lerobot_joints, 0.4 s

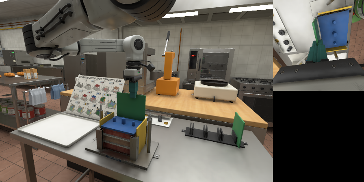R joints -100 77 94 121 -77 -93 -123, 603 212 236, 0 -1 -100, -98 -20 0, 4. Torso joints 586. Base. Camera 86 -158 400, 81 55 -22, 57 -82 3
{"j1.pos": -99.5, "j2.pos": 76.6, "j3.pos": 94.0, "j4.pos": 121.4, "j5.pos": -76.7, "j6.pos": -93.3, "j7.pos": -123.4, "grip.pos": 4, "t1.pos": 585.9, "forward.pos": 0.0, "left.pos": 0.0, "turn_left.pos": 0.0}

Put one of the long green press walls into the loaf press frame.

{"j1.pos": -100.1, "j2.pos": 74.1, "j3.pos": 97.3, "j4.pos": 120.1, "j5.pos": -72.9, "j6.pos": -91.6, "j7.pos": -122.3, "grip.pos": 0, "t1.pos": 585.9, "forward.pos": 0.1, "left.pos": -0.2, "turn_left.pos": 0.0}
